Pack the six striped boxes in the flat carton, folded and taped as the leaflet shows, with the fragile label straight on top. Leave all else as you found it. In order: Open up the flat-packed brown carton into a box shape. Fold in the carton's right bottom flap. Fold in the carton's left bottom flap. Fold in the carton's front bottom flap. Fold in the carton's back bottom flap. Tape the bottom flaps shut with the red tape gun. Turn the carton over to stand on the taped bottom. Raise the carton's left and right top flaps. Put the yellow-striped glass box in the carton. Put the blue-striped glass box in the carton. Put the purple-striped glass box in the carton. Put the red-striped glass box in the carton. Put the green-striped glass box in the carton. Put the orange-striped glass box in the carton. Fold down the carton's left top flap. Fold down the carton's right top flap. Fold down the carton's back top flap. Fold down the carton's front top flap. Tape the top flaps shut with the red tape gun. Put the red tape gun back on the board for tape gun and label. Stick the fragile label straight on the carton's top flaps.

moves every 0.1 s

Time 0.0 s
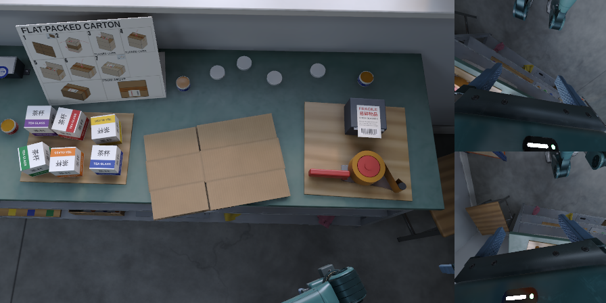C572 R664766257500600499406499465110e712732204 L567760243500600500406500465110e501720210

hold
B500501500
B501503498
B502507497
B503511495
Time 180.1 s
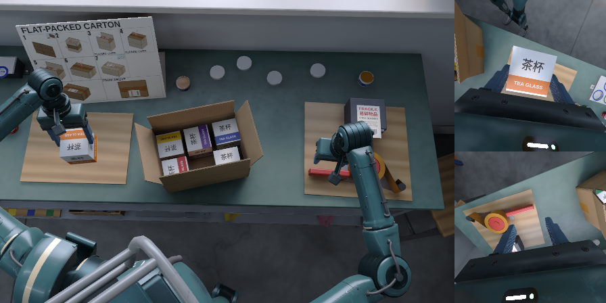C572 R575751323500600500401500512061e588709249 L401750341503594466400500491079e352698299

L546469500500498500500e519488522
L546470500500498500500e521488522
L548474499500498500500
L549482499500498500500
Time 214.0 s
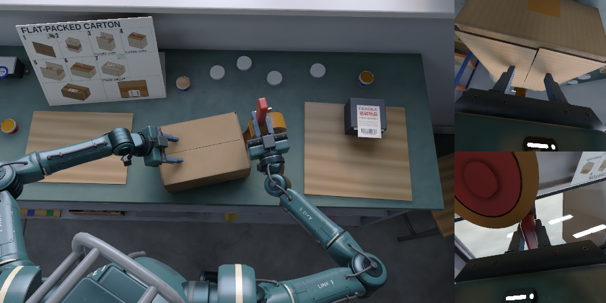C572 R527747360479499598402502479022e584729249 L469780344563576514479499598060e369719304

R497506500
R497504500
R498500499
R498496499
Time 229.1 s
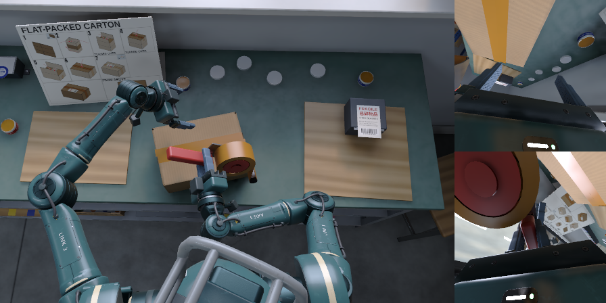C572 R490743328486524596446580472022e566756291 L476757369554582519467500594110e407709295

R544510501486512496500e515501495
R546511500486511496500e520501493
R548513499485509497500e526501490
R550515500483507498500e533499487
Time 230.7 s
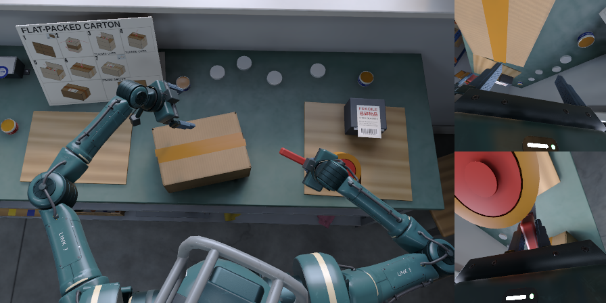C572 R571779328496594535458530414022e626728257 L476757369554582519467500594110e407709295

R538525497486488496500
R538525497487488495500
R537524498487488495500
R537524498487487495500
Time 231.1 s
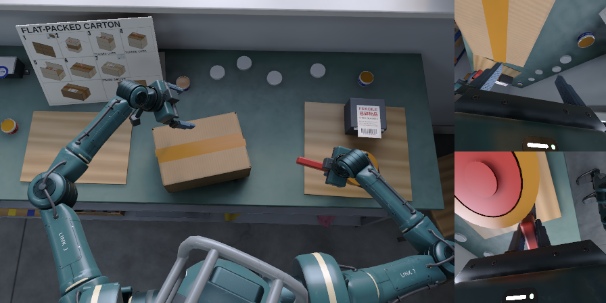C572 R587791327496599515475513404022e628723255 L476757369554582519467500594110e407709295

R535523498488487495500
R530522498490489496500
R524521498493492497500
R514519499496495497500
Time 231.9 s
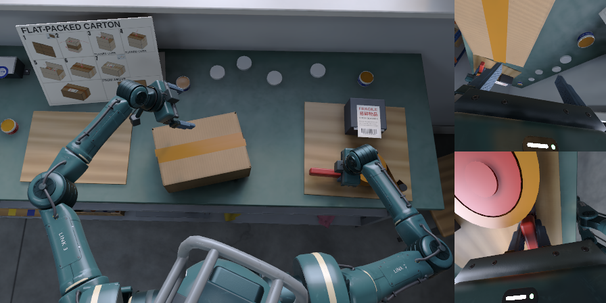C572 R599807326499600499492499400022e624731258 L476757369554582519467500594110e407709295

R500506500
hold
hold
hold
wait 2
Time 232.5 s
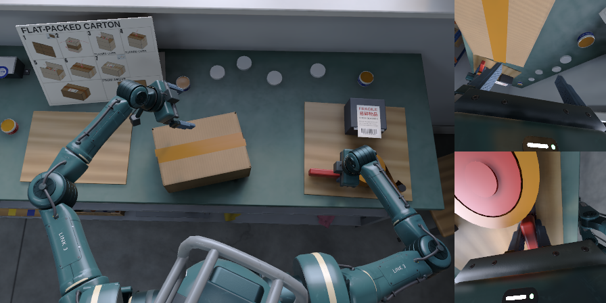C572 R599809326499600499491499400022e624732258 L476757369554582519467500594110e407709295

R501500500500500501514 L496501495500500500460
L491502488500501501460
R500499499 L485504479500502501460
R499498500 L480506472499503501460
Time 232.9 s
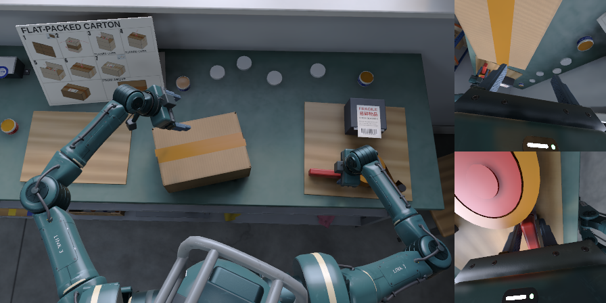C572 R600809326498600499491499400036e624732258 L474758365554582519468500595091e401709292

R499495500 L474507465499503502460
R500491500 L472507462499503502460
R501482500 L472508461499503502460e467497471
R501473501501500499500 L472508461499504502460
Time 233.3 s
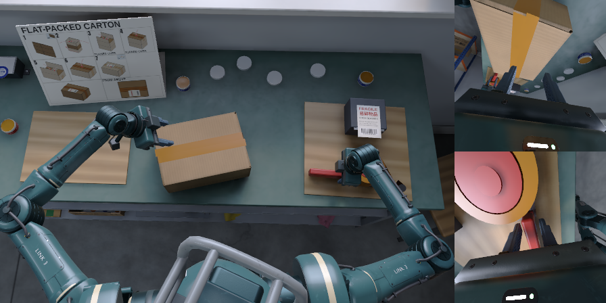C572 R600805326498600499491499400036e625730258 L461761348552584515472500596051e387709281

R503469504505499499500 L472507461499504502460
R507470507508499499500 L472507461499504502460
R511477511512500499500 L474506464499503502467
R514484514515500499500 L477506468499503502500
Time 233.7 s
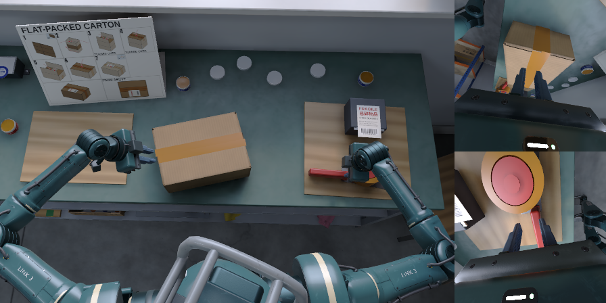C572 R602793329500599511492511401036e629720255 L449764332550586512477499597015e376709267

R515488516517500498500 L483505477
R516488517518500498500 L489503485499502501500
R516488517518500498500 L495501493
R516488517518500498500
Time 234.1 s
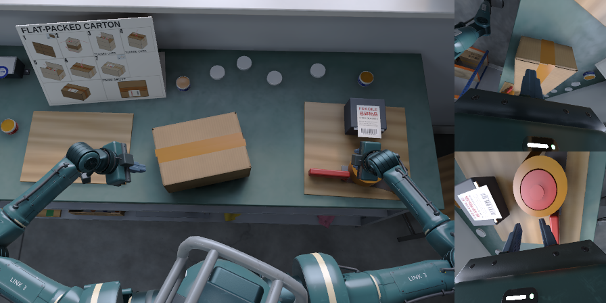C572 R609788335502594533492533406036e632707251 L444766325549587511480499598000e372708260

R515488517518499499500
R515487517518499499500
R516487516518500498500
R516488515518500498500
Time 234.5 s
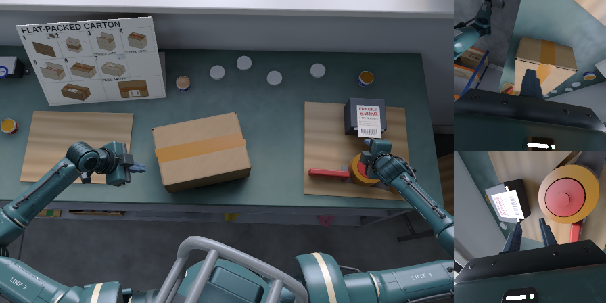C572 R616783343504580559494559420036e632697250 L444766325549587510480500598000e372708260

R515491516516500499500
R513497516514500499500
R510509516510500499500
R507520515507500499500
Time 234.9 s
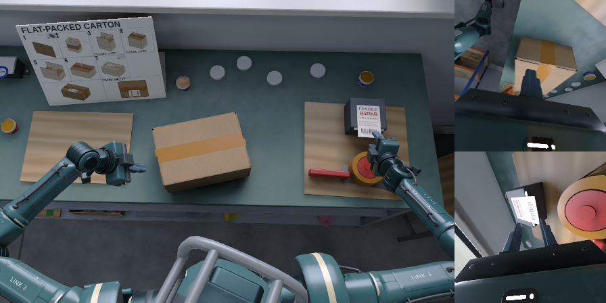C572 R622782350505567574495574433036e632701250 L444766325549587510480500598000e372708260

R504521512
R502517509
R501508505
R500503501
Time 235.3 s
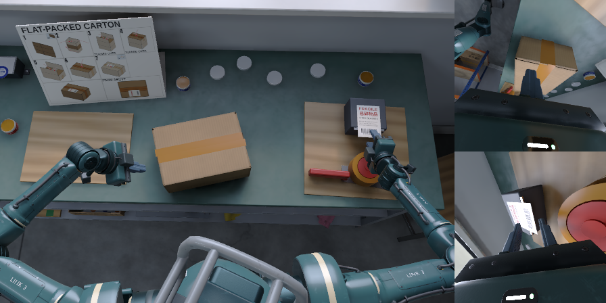C572 R622789354505565576496576436036e631711251 L444766325549587510480500598000e372708260

hold
hold
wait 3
R499499500 L499501500
hold
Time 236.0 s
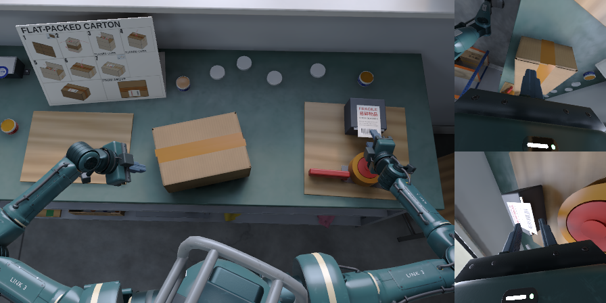C572 R622789354506565576496576436036e631710251 L444766325549587510480500598000e372708260

hold
hold
R501502502
R501503504
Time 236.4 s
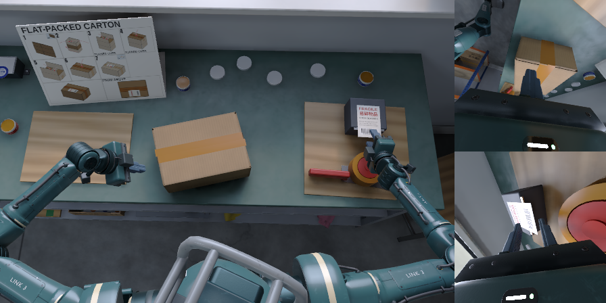C572 R622789354506564576496576436036e631711251 L444766325549587510480500598000e372708260

R501506507
R501508509
R502509511
R502507511
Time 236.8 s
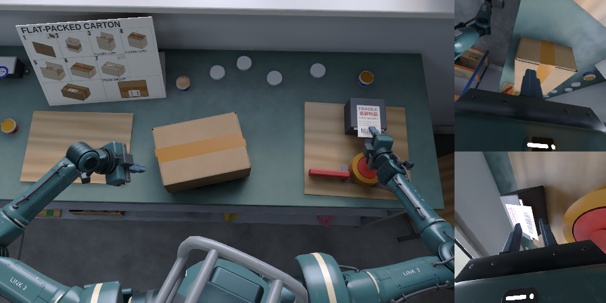C572 R623793359505565576496576436036e630716253 L444766325549587510480500598000e372708260

R501503509
R500498506
R500496503
R500495501
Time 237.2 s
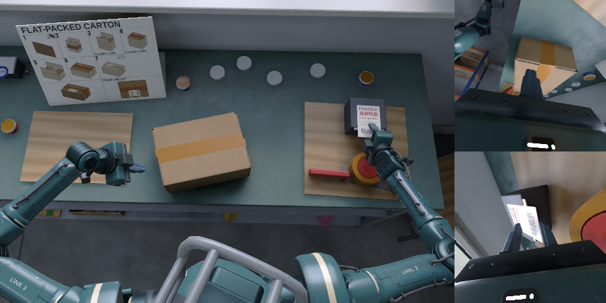C572 R623792361505565576496576436036e629718255 L444766325549587510480500598000e372708260

R500497500
R500499500
hold
hold
R500500500501501500464
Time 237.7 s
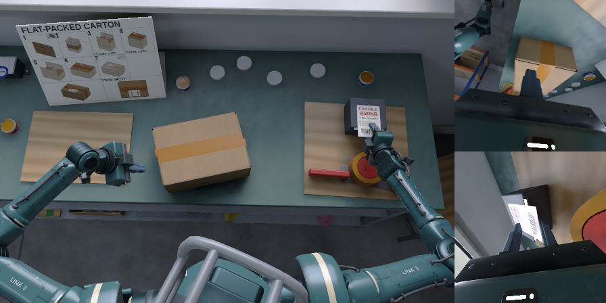C572 R623791361505565576496576436036e630717255 L444766325549587510480500598000e372708260

R500500499
R500500499500500500500
R500501500
R500502500
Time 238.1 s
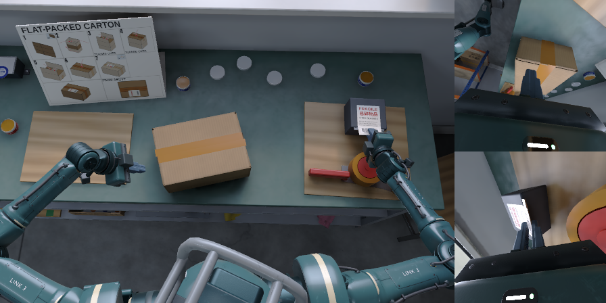C572 R623791359506565576495576436005e630716254 L444766325549587510480500598000e372708260

R500503499
hold
R499509495
R499504495
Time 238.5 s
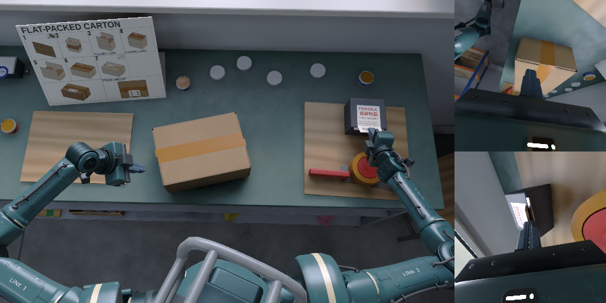C572 R623790360506562578496578438000e630716254 L444766325549587510480500598000e372708260

R499497495
R499484495
R498469495
R497457497500499500500 L500499499
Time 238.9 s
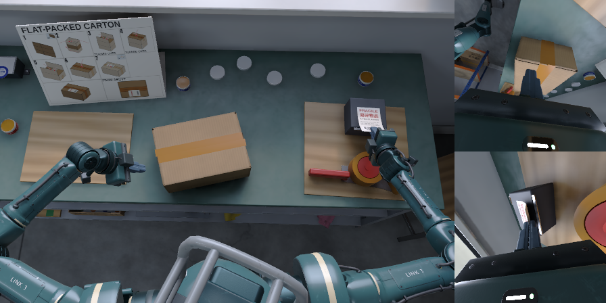C572 R623785359506564577495577436000e631710252 L444766325549587510480500598000e372708260

R493455498500497500500 L501499501
R483461498499493500500 L503499501
R470469496500489500500 L505498501
R460479494500485500500 L507497502
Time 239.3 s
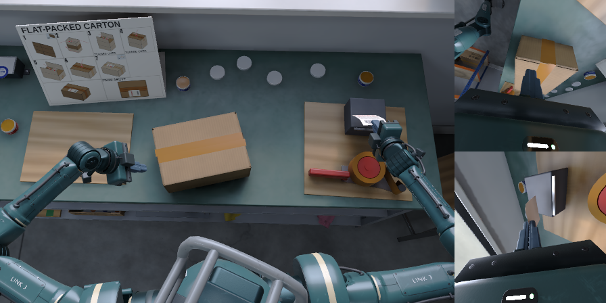C572 R616766358499564577502577436000e632699249 L445765325549587510480500598000e373708261

R454485494500482500500 L508497502
R450488493500481500500 L508497502
R449488493500481500500 L508497502e503497506
R449487492500481500500 L509496502e504495508
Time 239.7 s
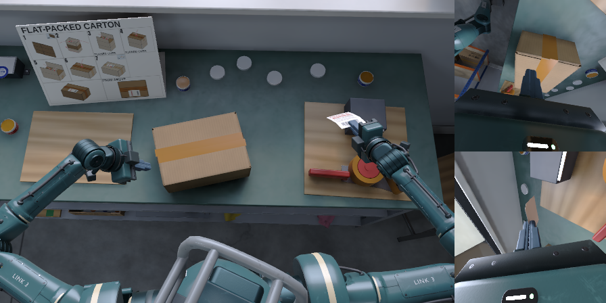C572 R598761355481564574516577438000e632697249 L448764326549587510480500598000e374708263

R450488492500481500500 L509496502
R451488491500481500500 L508497502
R450488491500480500500 L508497502
R451488491500481500500 L508497503
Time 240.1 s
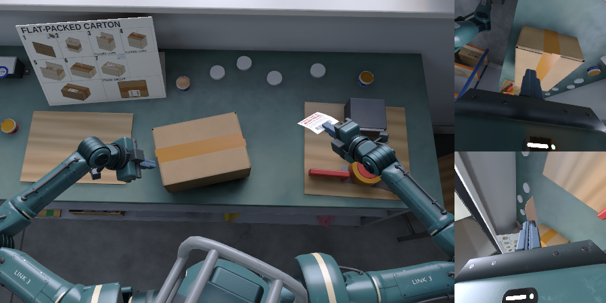C572 R574755351458564564535577446000e632703251 L452762327549587510480500598000e375707266

R451488491500481500500e495527515 L509497503
R451491491500481500500e493530518 L509498502
R451495491500481500500e490531522 L508500502
R451501491500481500500e486534525 L508502502
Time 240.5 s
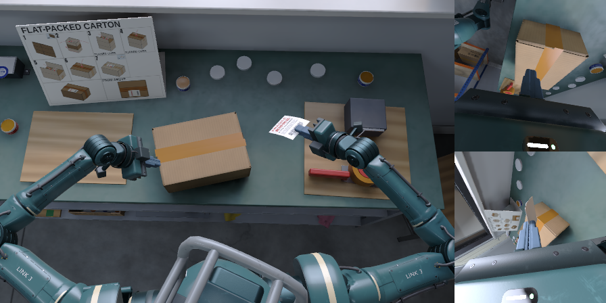C572 R555751347444564552547577456000e629715259 L456762328549587510480500598000e377707269

R452505491500481500500 L509503502
R452508490500481500500 L509505502
R452508490500481500500 L509505502
R452509491500481500500 L508506501
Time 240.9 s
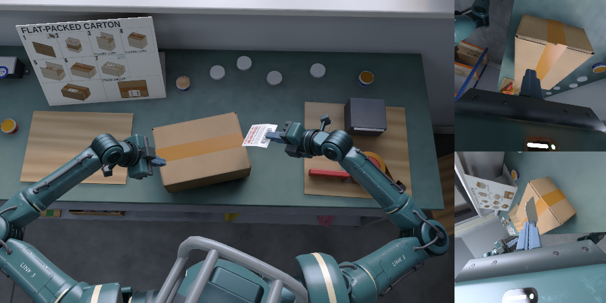C572 R531753342430564531559576474000e620729270 L460763329549587510480500598000e379707271

R453509491500482500500 L508506501
R453509490500482500500 L509505502
R453509489500481500500 L509505502
R453509490500481500500 L508505502
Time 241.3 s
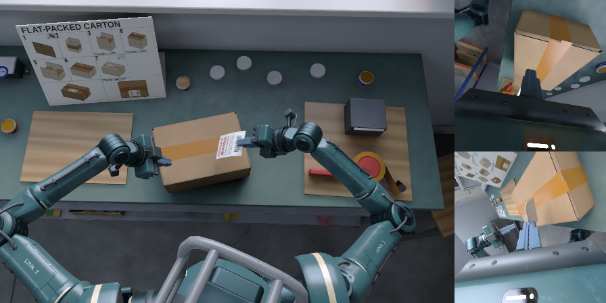C572 R511757338424564511564576491000e607738282 L464766329549587510480500598000e381709274

R453509490500482500500 L508505502
R455508490500482500500 L508505502
R461507491500484500500 L507505501
R470506493500488500500 L506504501
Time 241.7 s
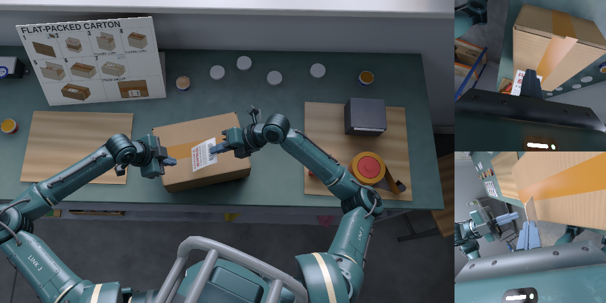C572 R492760333424565490564576509000e591743293 L467768330549587510480500598000e383710276

R480504496500492500500 L504503501
R490501498 L502501500
R497501499500499500500
hold
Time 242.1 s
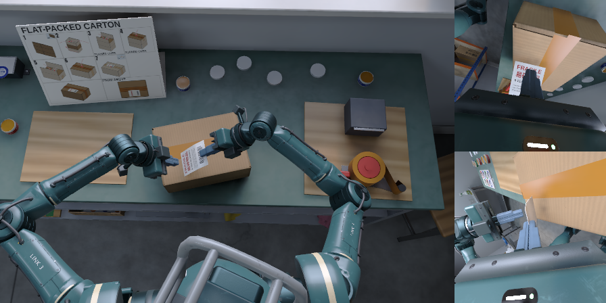C572 R487761332425565485563576513000e586743296 L468768330549587510480500598000e384710277

hold
R502503501
R504508501
R506515502
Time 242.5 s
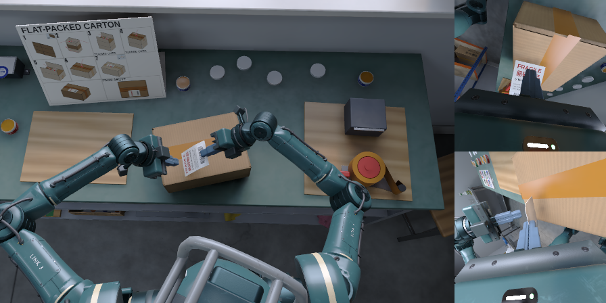C572 R487763332425565485563576513000e586744295 L468768330549587510480500598000e384710277

R509521502
R511523503 L501501500
R513522503 L502502500
R512519503 L507504501
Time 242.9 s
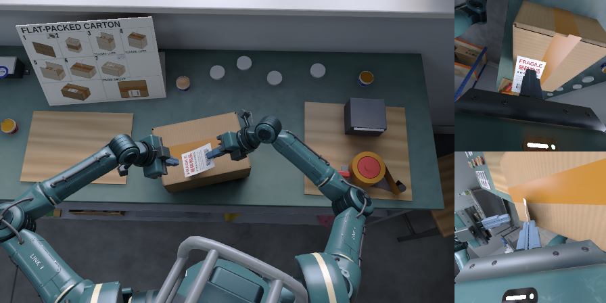C572 R491771333425564484563576513000e588747291 L468769330549587510480500598000e384711277

R510516502 L512507503
R507512502 L518510504
R506510501 L521513504
R505509501e504499498 L520515503
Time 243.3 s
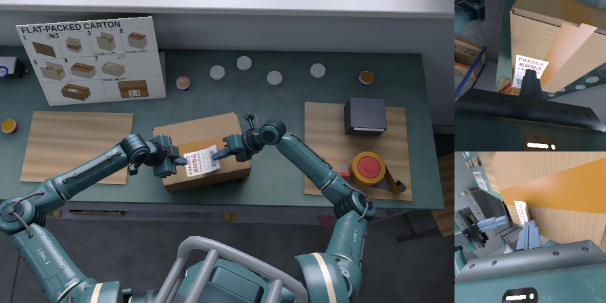C572 R495778334425564484563577513000e590748289 L475773332549587510480500598000e389713282

R505509501 L517515503
R506508501 L512515503
R505507501 L507515502
R504505501 L503512501
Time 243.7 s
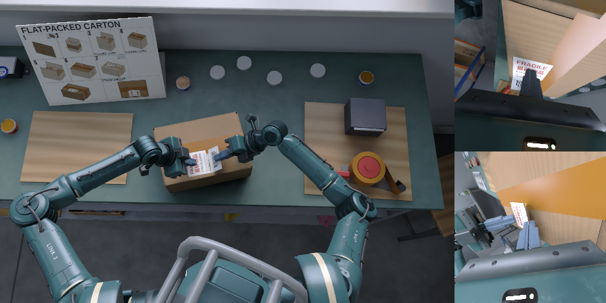C572 R496781334425564484562577513000e590748289 L480779333549587510480500598000e394717285

R503506501 L502508500
L505501501e504497504
R503506501 L509497502500500501500
L516495504
